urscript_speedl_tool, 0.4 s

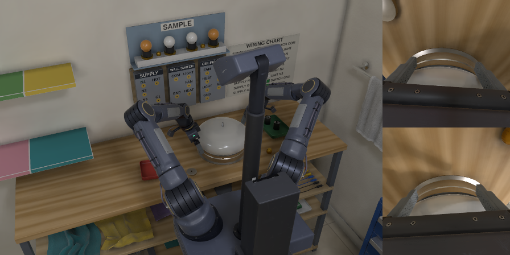R 247 1115 1505, -33 94 -12, 34 0 -94, 110. L -3 1117 1417, 32 94 11, -33 0 94, 110. Base. Camera 2042, -2 58 81, 100 3 0

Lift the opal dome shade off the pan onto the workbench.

speedl(in_tool([-0.034, -0.002, 0.018, 0.00, 0.00, 0.00]), a=5) # right
rq_move(0) # right
speedl(in_tool([-0.034, -0.001, 0.014, 0.00, 0.00, 0.00]), a=5) # left
rq_move(0) # left
set_base([0.000, 0.000, 0.000])
